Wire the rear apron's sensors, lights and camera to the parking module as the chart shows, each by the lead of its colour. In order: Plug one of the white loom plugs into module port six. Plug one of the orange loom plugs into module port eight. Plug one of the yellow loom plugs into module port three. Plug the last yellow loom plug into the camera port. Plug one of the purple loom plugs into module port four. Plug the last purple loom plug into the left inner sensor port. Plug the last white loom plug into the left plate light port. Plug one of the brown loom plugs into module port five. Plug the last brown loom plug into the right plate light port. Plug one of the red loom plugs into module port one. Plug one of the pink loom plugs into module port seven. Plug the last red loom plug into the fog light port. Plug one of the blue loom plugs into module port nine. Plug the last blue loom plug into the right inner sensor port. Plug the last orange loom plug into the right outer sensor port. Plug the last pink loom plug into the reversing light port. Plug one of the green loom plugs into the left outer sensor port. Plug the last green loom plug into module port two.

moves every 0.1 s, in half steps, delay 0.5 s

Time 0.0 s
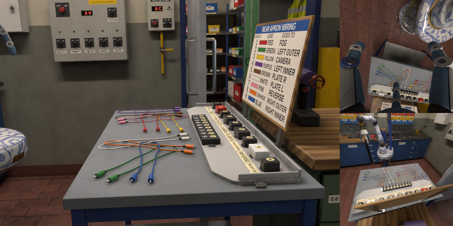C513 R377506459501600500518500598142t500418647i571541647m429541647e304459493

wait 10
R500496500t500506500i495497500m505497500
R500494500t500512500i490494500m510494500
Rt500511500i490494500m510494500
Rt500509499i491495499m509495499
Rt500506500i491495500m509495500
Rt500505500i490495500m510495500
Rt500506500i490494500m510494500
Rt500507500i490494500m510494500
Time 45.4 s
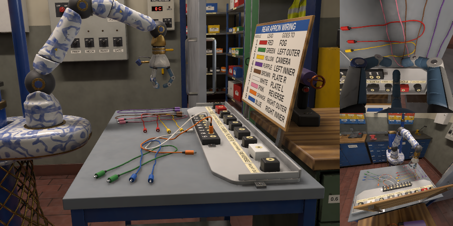C513 R490554599500600500552500585024t500480633i518510632m482510633e416468573

R523518434498590499500
R525520432498590499500
R527522431498588499500
R527526429500582500500
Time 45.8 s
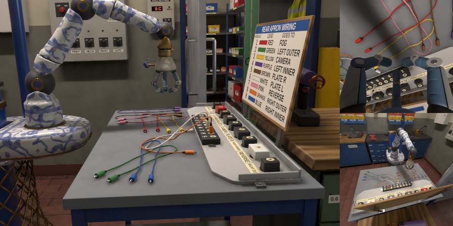C513 R497557583499600500590500544024t500480633i518510632m482510633e421471571

R526532430500570500500
R524542436498554499500
R522550447498538499500
R515550464500520500500
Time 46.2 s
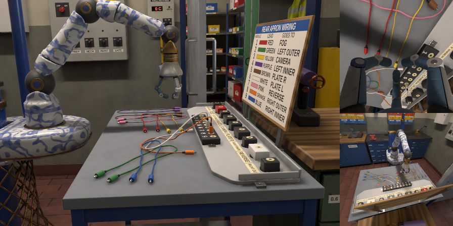C513 R502562568500600500598500478024t500480633i518510632m482510633e426475570

R506544480
R502524494
hold
hold
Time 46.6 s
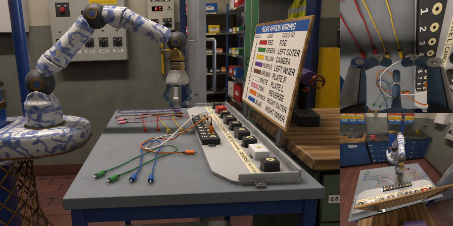C513 R508570553500600500576500435024t500480633i518510632m482510633e433481567

hold
R500500500
R499502502498498499500
R499508509500486500500
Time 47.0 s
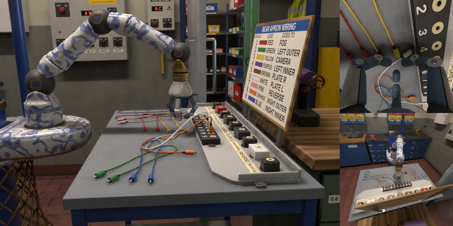C513 R509577550499600500573501431024t500480633i518510632m482510633e436484565

R500514517500470500500
R501518520500452500500
R499518519501438498500
R500518517501428498500
R500518517500424500500
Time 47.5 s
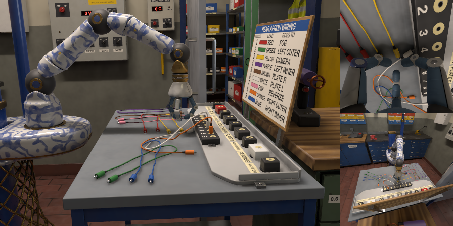C513 R509578551500600500576500435024t500480633i518510632m482510633e436484566

R500518517500428500500
R500518514500436500500
R498522513500452500500
R500526514501468498500
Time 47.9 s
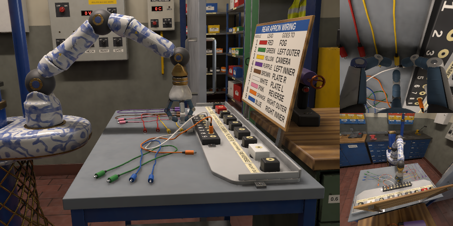C513 R509582555500600500596500473024t500480633i518510632m482510633e436484565

R500528510500484500500
R500526507500494500500
R501516503
hold
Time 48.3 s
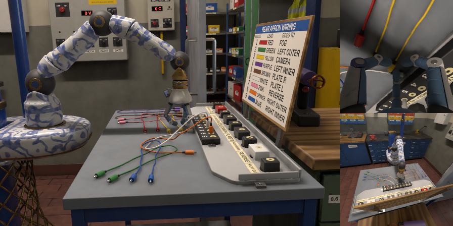C513 R509586558500600499598500520024t500480633i518510632m482510633e437486563

Rt500499501i500500501m500500501
hold
hold
R500504493
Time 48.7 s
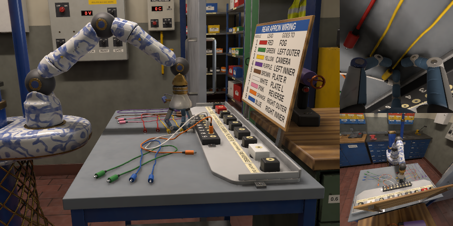C513 R510591559501600499596499528023t500481632i517510632m483510632e439487563

R502502487
Rt500498501
R501504496t500502501i498499501m502499501
Rt500504501i496498501m504498501
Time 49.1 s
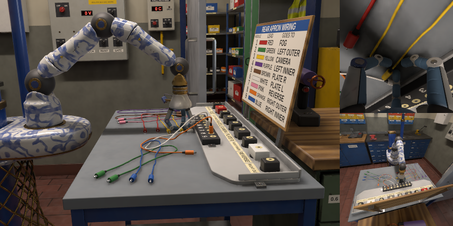C513 R510591559501600499596499528023t500481632i517510632m483510632e439487563

hold
Rt500504500i496498500m504497500
Rt500504500i496498500m504497500
Rt500504500i496498500m504497500
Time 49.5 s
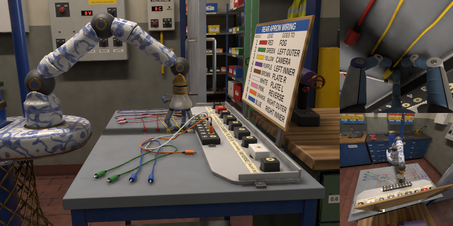C513 R510591558501600500596499528022t500480632i517510632m484510632e439488562

Rt500499500i496498500m504498500
Ri496497500m504497500
Ri496497500m499500500
Ri496497500
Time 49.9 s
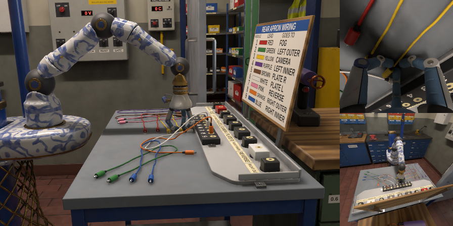C513 R510591558501600499596499528011t500486632i512507632m489507632e439488562

Ri496498501
Ri496498501
Ri496498501
R499504497i496497500
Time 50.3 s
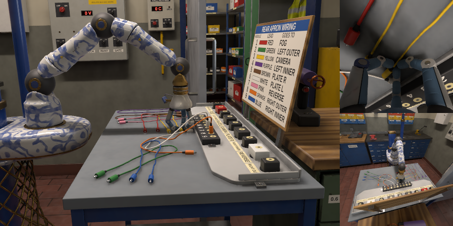C513 R510591558501600499596499528006t500485632i508505632m492505632e439488562

Ri496497500
Rt500502499i498499498m503499499
Rt500504499i497498497m504498498
R499498497
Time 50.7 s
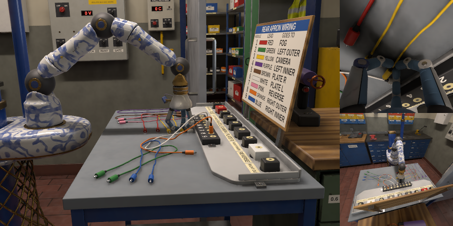C513 R510591558501600500596499528005t500485632i504503632m490505632e439488562

R499492497
R499484497m504498498
R498476499t500502499i498498498m503499499
R500468500t500500501i498499500m502499500
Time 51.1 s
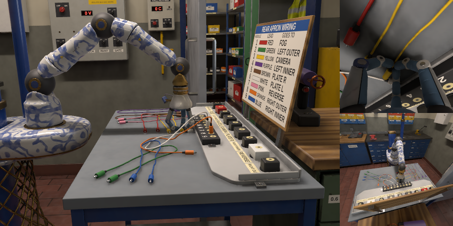C513 R510591558501600500596499528003t500486632i503502632m491505632e439488562

R500464500i497498500m504498500
R500476500
R500490500t500501499m505497499
Rm506497499
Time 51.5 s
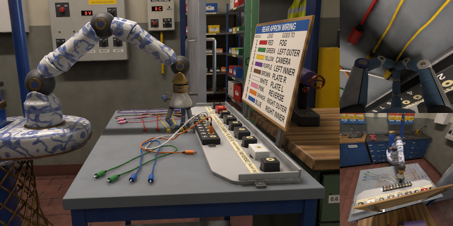C513 R510588558501600499596500528003t500486632i503502632m491505632e438486562

Rm507497498
Rm507497498
Rm508496497
Rt500504497i495498496m506497495
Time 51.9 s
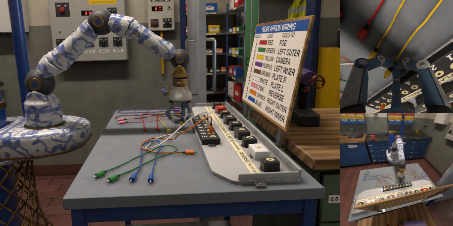C513 R510583558501600499596500527003t500485634i503502634m491505634e436485562

R500494500t500506497i493497495m507497494
R502468501t500505498i494498496m506497495
R503438499503502499500
R506422499512512493500
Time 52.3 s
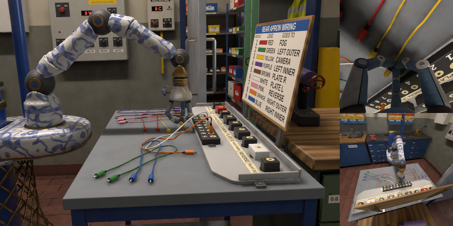C513 R510583558501600499596500527002t500485634i504501635m493503636e436485562

R513420499522522489500
R521428502536532483500
R529438503548542482500
R542450502557548483500
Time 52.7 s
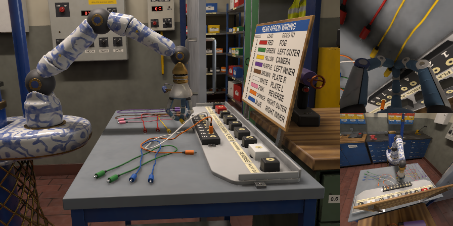C513 R510576558501600500596499527002t500485634i504501635m493504635e434482562

R556462499563548485500
R561474488568546488500t500504497
R563480475568542493500i493497495m507497495
R564484473561534496500t500505497
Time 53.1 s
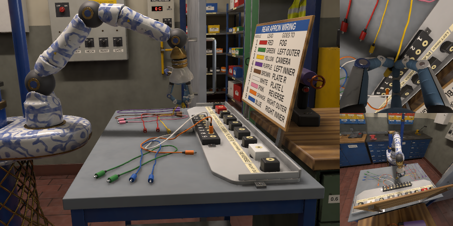C513 R515560559515596523599485501002t500486634i504501635m493504635e428477555

R562494487550526498500
R547520523533516498500
R529544556517508500500
R513552567e518512520
